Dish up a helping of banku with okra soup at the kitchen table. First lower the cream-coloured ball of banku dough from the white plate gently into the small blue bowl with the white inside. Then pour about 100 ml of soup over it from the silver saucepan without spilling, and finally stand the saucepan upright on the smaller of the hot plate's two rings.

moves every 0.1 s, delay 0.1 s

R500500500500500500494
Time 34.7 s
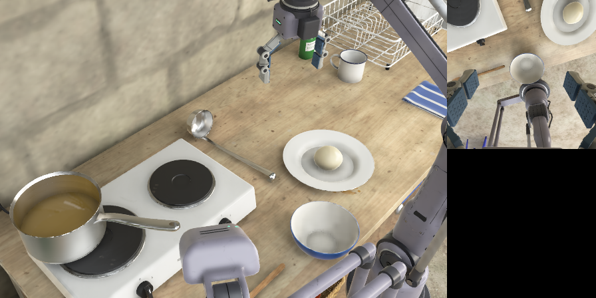C542 R532631452500600504591499542106

R502502501500505500500
R505506502501513501500
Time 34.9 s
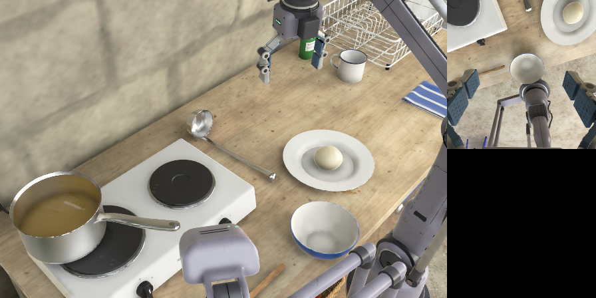C542 R532632452500600504591499541101

R510512504502525503500
R514519507503539505500
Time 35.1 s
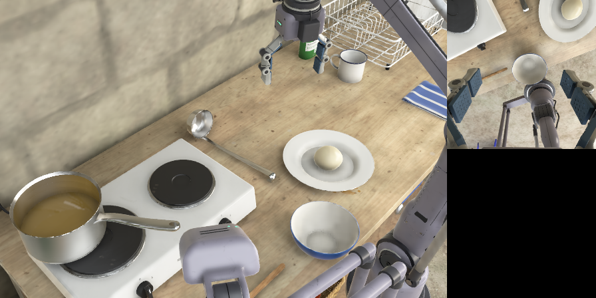C542 R534634453498600505597500523100

R517523508503548506500
R518524508503551507500
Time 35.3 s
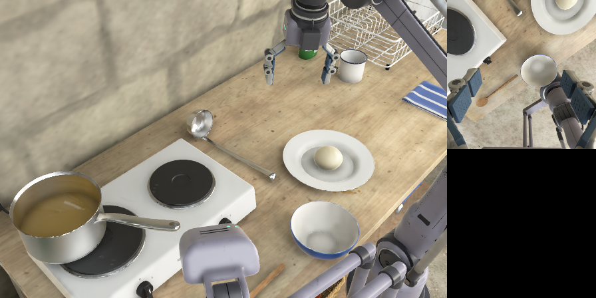C542 R538639455496600509599505487100

R518523509502552508500
R518523509501553509500
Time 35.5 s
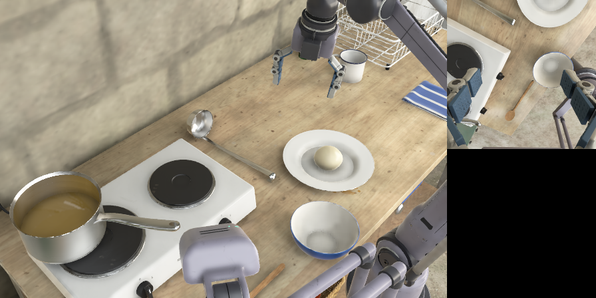C542 R542645457494599512586511451100

R517523508501553510500
R516523508501553511500
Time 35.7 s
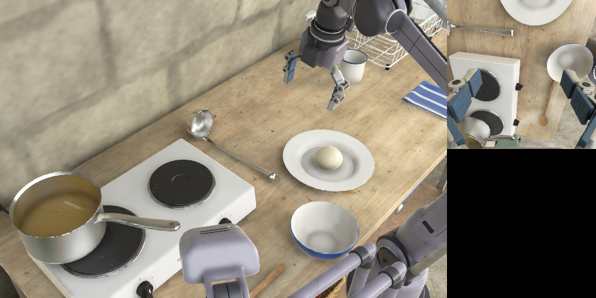C542 R546650458492598516559517421100

R516522509500552512500
R516522509499552513500
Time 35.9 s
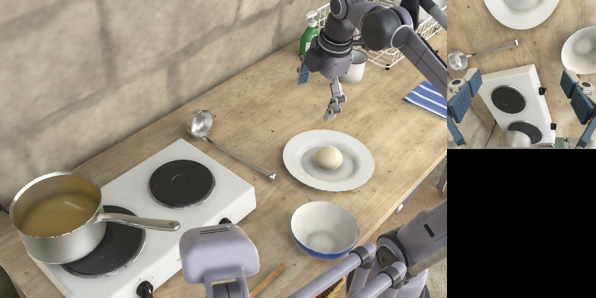C542 R549655460490598520523522405100

R515522508499552514500
R515521508498552515500
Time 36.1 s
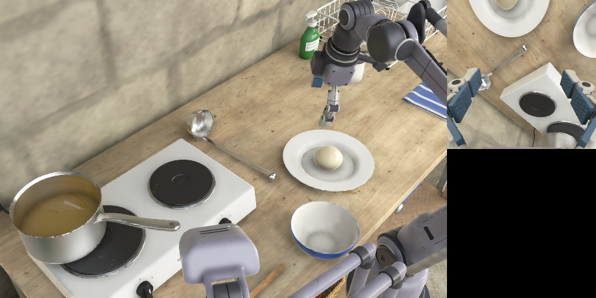C542 R553660462488596523483521404100

R514520508498551516500
R514520508497550516500
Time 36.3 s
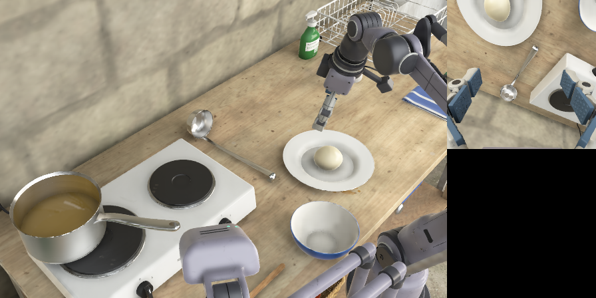C542 R556664464486595527446515418100

R514520508496550517500
R513520508496550519500
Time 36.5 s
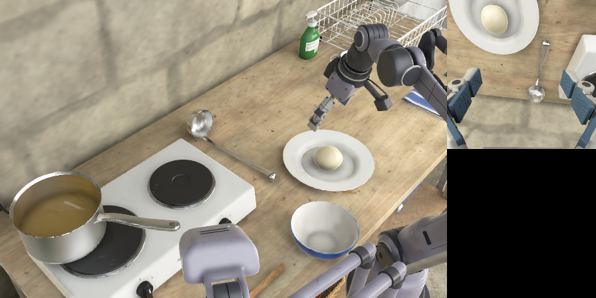C542 R559669465485594530418505443100

R512519508496550520500
R512519507495550520500
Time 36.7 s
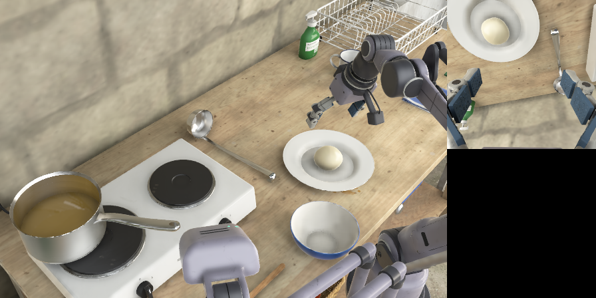C542 R561672467483593533405493468100

R512519508495549521500
R512519508494548522500
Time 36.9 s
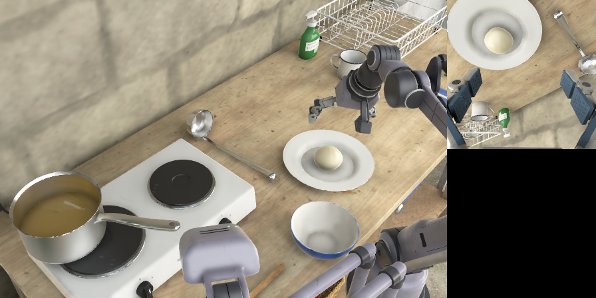C542 R564677469481591537404474514100

R511518508494548523500
R511517508493548524500
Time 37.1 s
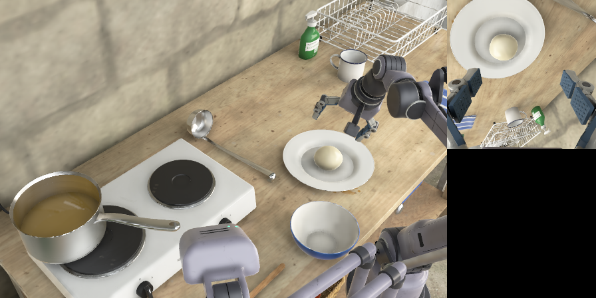C542 R566681470479589541422460548100

R510517507493547525500
R509517507492546526500
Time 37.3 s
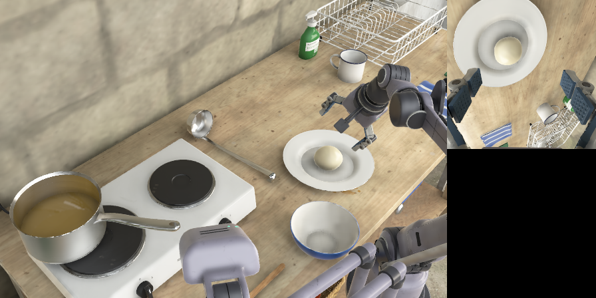C542 R569685472477587544452451573100

R509517508492545526500
R509517508492545527500
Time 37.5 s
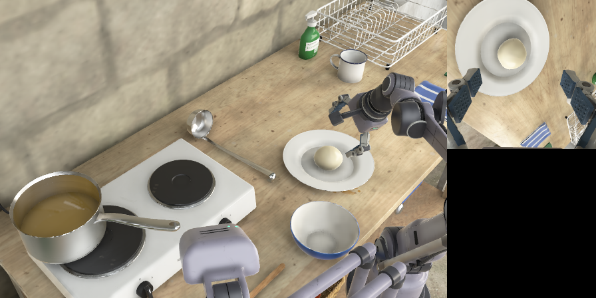C542 R571689474476585547489450586100

R509517507491545528500
R509516507490544529500
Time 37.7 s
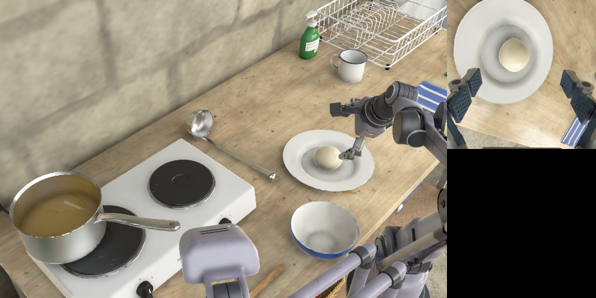C542 R572692475475583550519454587100

R508516508490543530500
R507515507490541529500
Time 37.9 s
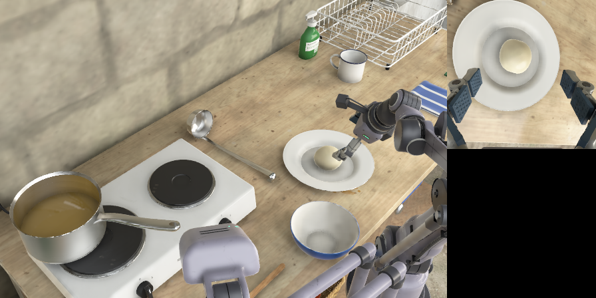C542 R574696477473580553563473573100

R506512506492533524500
R504508504495522517500
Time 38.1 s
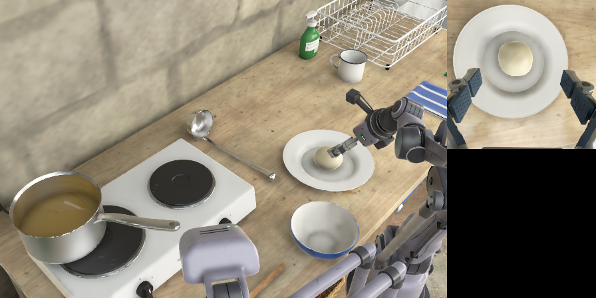C542 R576699478472578556583491555100

R502505502497512509500
R501502501498505503500
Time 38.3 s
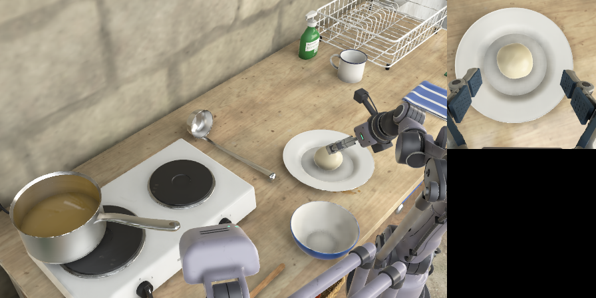C542 R576700479471577557589499546100

hold
R500500500500500500500
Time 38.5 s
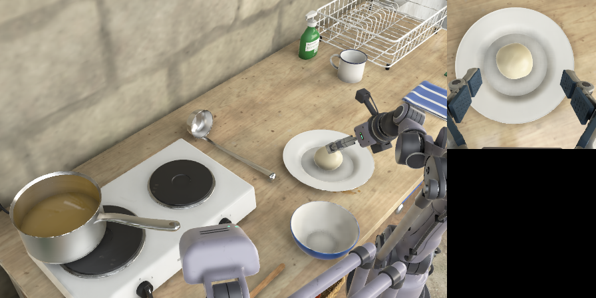C542 R576700479471577557589500545100

hold
R500500500500500500492
R498503501
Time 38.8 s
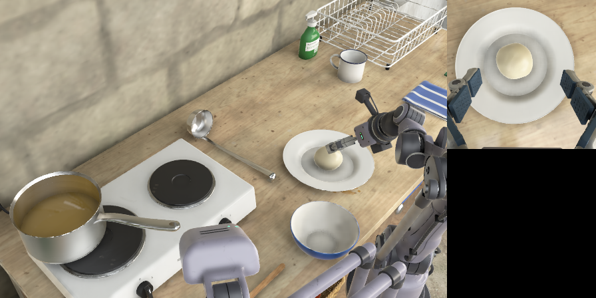C542 R576700479471577557589500545100

R496508503
R493517507500499500500
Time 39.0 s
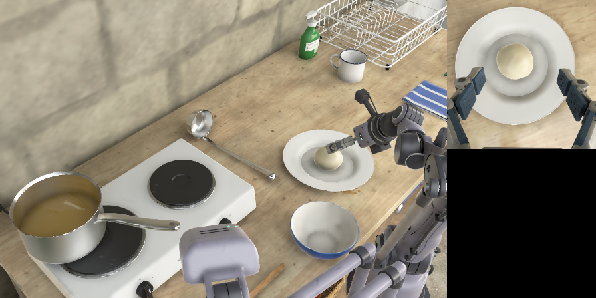C542 R575702479471577557589500545092

R489527510500498500500
R486532511500498500500
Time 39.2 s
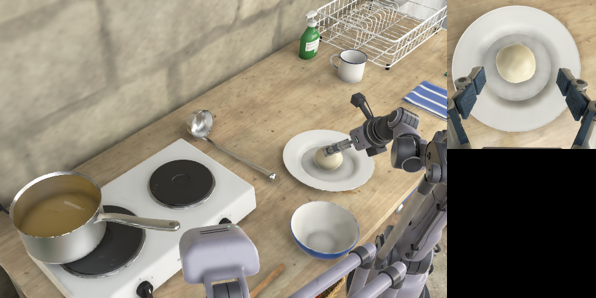C542 R573707481470577556589500546092

R486532511
R489526510499499499500
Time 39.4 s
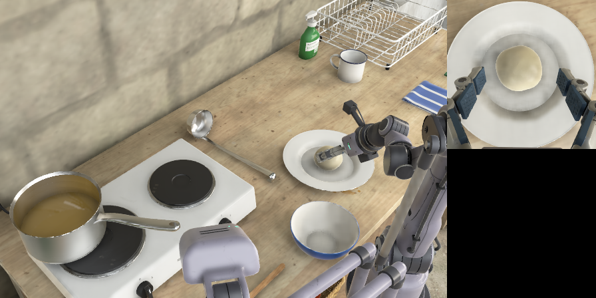C542 R570714484470577556588500547092

R493520508499499499467
R496514505
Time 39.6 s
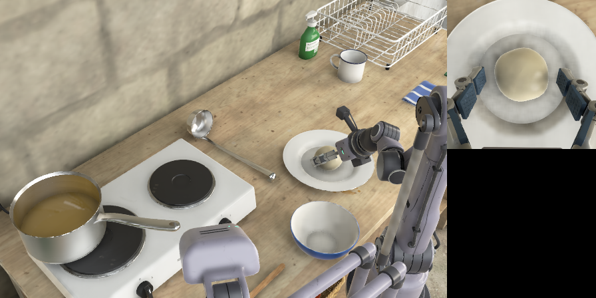C542 R568719486470577556588500547092

R498508503
R499503502
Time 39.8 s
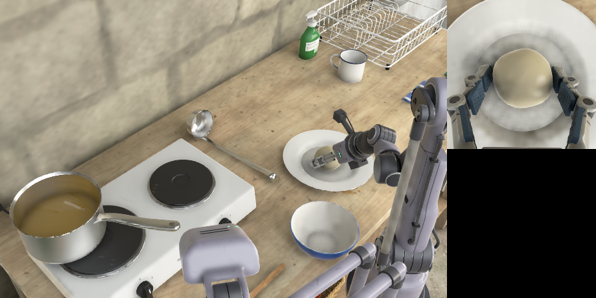C542 R568720487470577556588499547063

hold
hold
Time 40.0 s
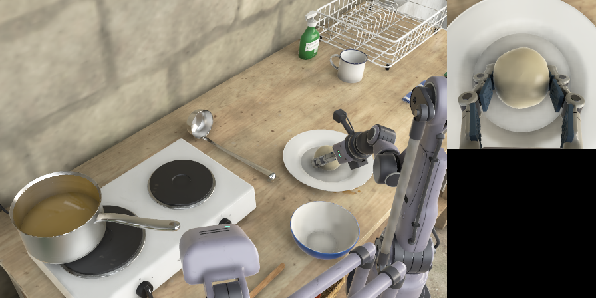C542 R568720487471578556588499547061

R498497499
R498490498500498501500
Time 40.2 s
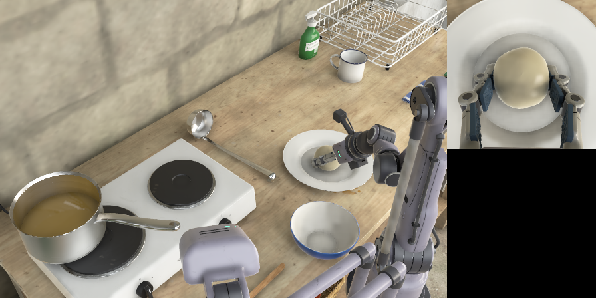C542 R568720486470578556588499547060

R498481495500496500500
R498475491500493499500
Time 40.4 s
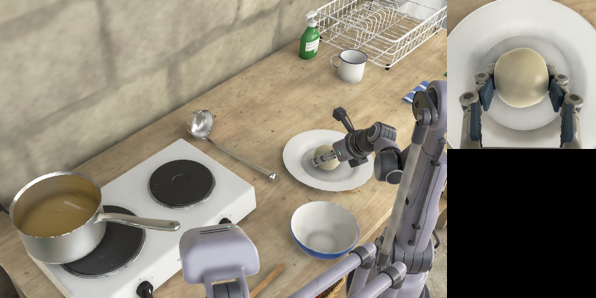C542 R567716486469578555587500550060

R497472485500489499500
R497473482500485499500
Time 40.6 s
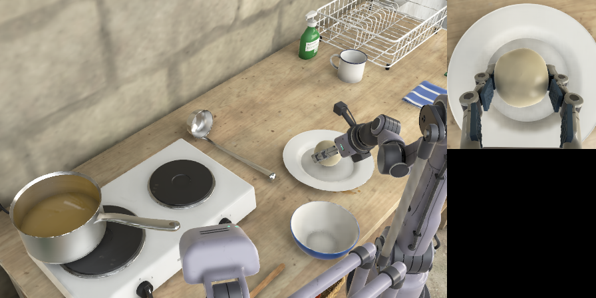C542 R567710483465578552582499557060

R495477478499483498500
R494480476499482498500
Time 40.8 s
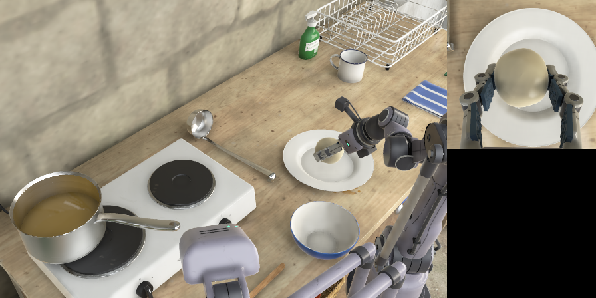C542 R566706479461579548577498564060

R494483473500482498500
R494485471500482499500
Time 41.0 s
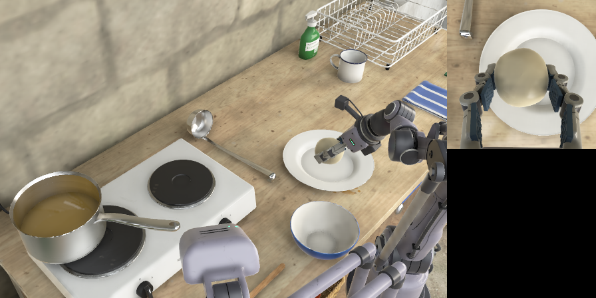C542 R564702472456580540565497576060

R493488468499482499500
R493490466499482498500
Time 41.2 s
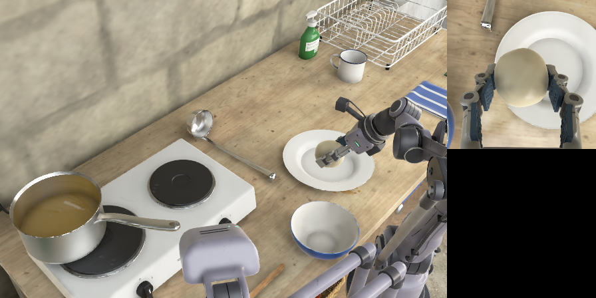C542 R563699465451581533554497584060

R493492465499482498500
R492493465499482498500
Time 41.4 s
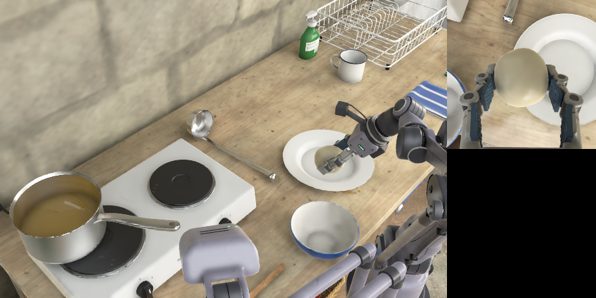C542 R562697460450582528545497589060

R492495465499482498500
R492497464499481498500
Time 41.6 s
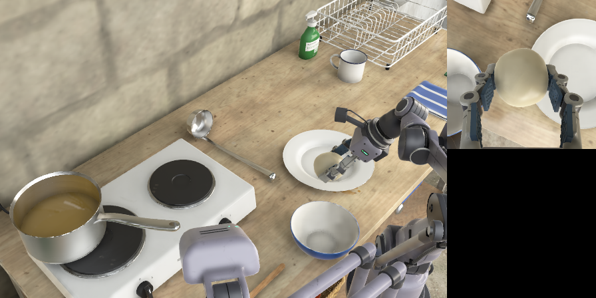C542 R560696450447583519529497596059

R493498465499481498500
R493499466499482498500
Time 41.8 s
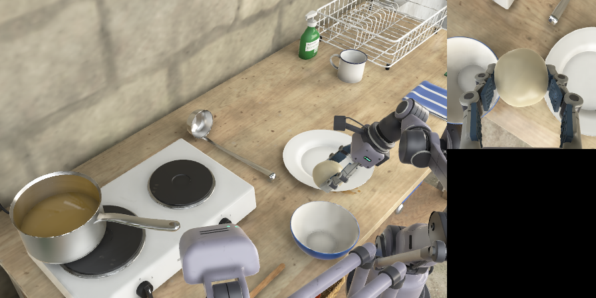C542 R558696442447584511515497599059

R494501467499482498500
R494503468499482498500
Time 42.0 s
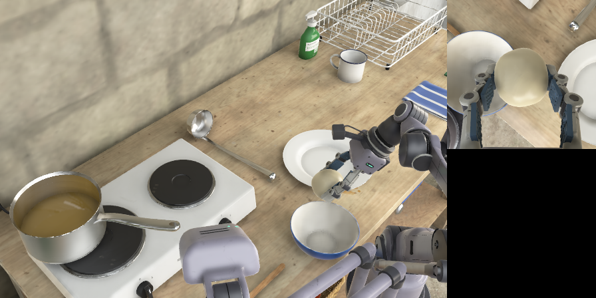C542 R556696435447585503501497600059

R494504470499482499500
R495505473499482499500
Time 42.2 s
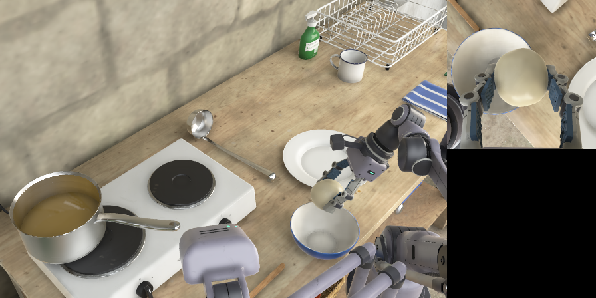C542 R555697428448585495488498599059

R496505478499484498500
R497505483499486498500
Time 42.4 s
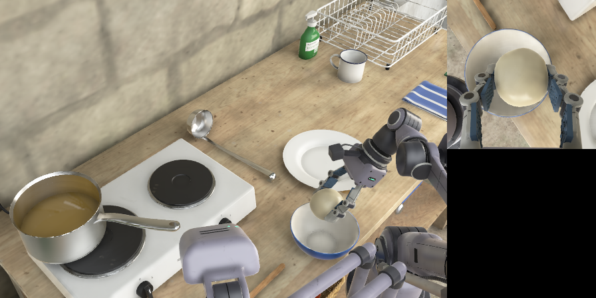C542 R554698423450586489476499597059

R498504488499490499500
R499502493499494500500
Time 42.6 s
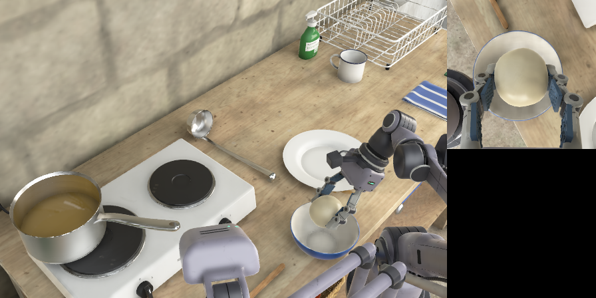C542 R554699421452587484468500595059

R499501497500497500500
hold
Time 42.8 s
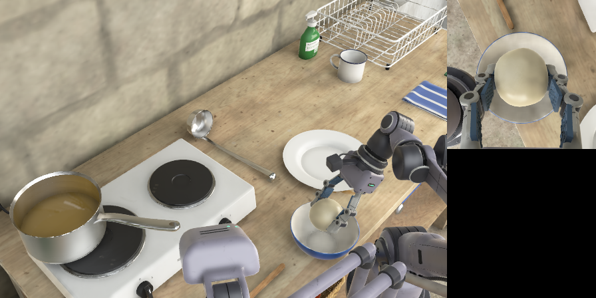C542 R553699420453586483465500594059

hold
hold
R500504501
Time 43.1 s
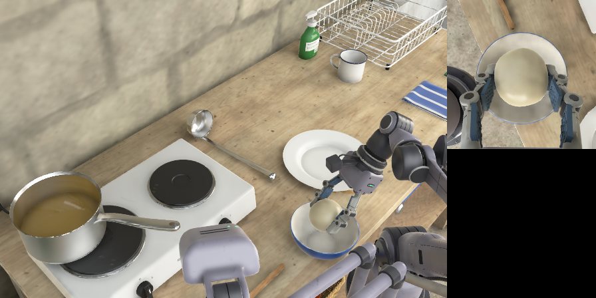C542 R553699420453587483465500594059

R500510501
R500520501
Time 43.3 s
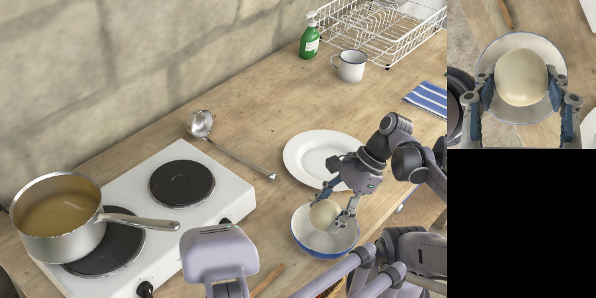C542 R553702420453587483465500594059

R500527502
R500530502
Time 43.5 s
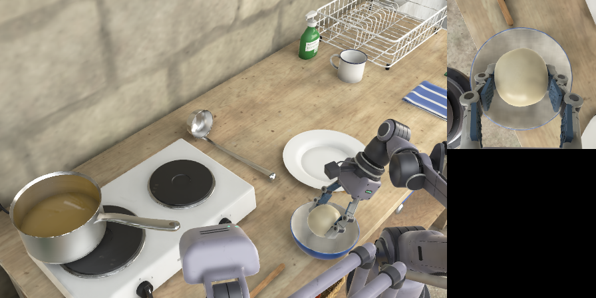C542 R553708420453586483465500594059

R501529501
R501522500
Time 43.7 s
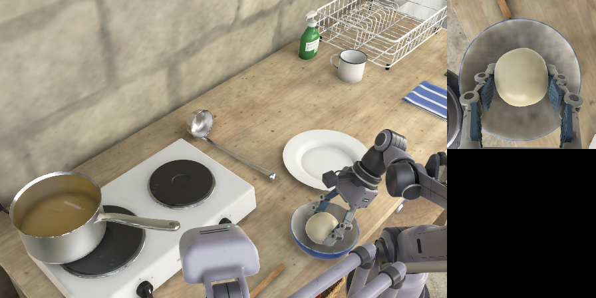C542 R553714420453586483465500594059

R500515500
R500509501
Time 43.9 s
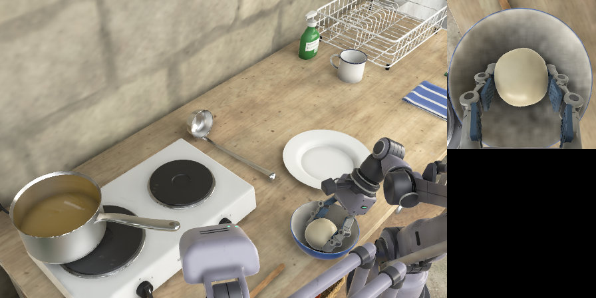C542 R553717420453586483465500594059

R500505501500500499516
hold
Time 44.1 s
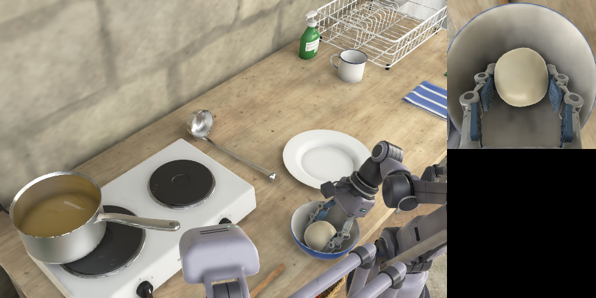C542 R553718421453586483465500594059

R500501500500500500500
hold
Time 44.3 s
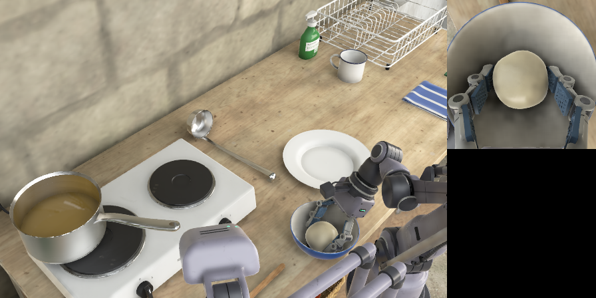C542 R553719421453587483465500594074

hold
hold
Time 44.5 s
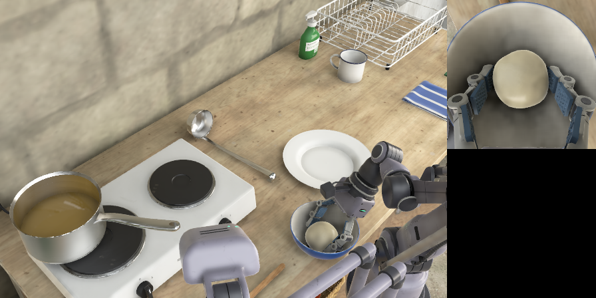C542 R553719420453586483465500594074

R501495500
R502487501
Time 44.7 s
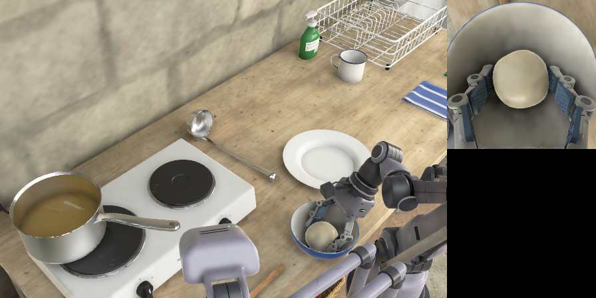C542 R553718421453587483465500594075

R502477501
R501469500499501500500
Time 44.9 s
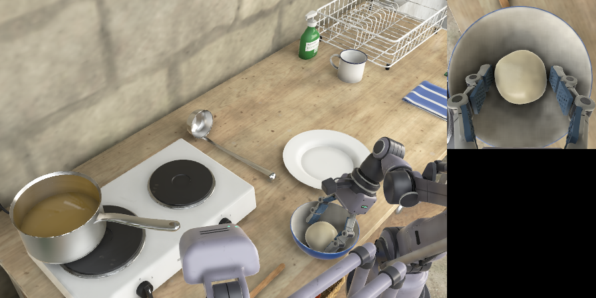C542 R554715421453587483465500594075

R495464499498504501500
R487462498498507502500
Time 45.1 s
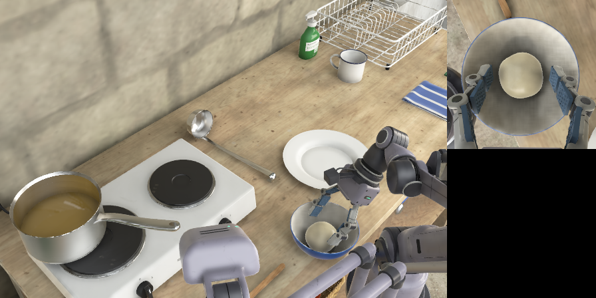C542 R553706421452586483467501595075

R476462496498508502500
R467463494498508503500
